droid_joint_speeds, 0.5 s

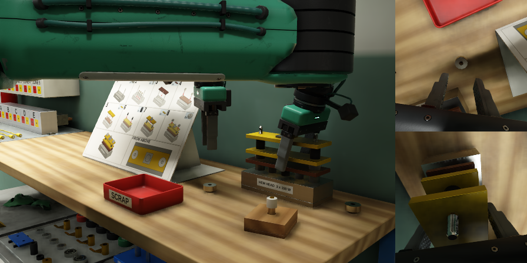R joints 89 23 -94 65 104 -79 -63, 727 -106 77, -6 25 -97, -98 -22 1, 75. L joints 102 17 -105 91 101 -79 51, 594 11 113, 1 0 -100, 35 94 1, 40. Torso joints 555. Base. Camera 131 -698 278, 51 84 -17, 85 -52 -1

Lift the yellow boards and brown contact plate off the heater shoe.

[-0.01, 0.00, 0.00, 0.00, 0.00, 0.00, 0.00, 0.68, 0.00, 0.00, 0.00, 0.00, 0.00, 0.00, 0.00, 0.64, 0.001, 0.000, 0.000, 0.000]
